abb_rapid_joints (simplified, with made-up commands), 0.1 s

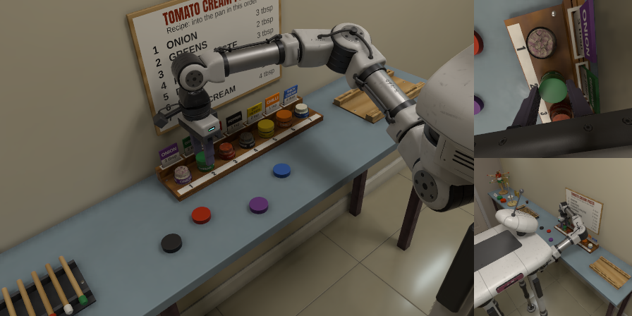R joints 19 111 -87 93 111 -92 164, 697 261 774, 0 0 -100, 100 0 0, 41. Torso joints 365. Base. Camera 16 618 1379, 65 -43 -63, -61 -79 -8
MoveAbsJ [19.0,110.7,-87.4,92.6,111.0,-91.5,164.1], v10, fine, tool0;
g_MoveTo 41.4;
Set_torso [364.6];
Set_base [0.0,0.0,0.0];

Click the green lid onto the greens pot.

MoveAbsJ [18.9,109.3,-88.8,93.4,109.6,-90.2,164.5], v80, fine, tool0;
g_MoveTo 31.4;
Set_torso [363.5];
Set_base [0.0,0.1,0.0];
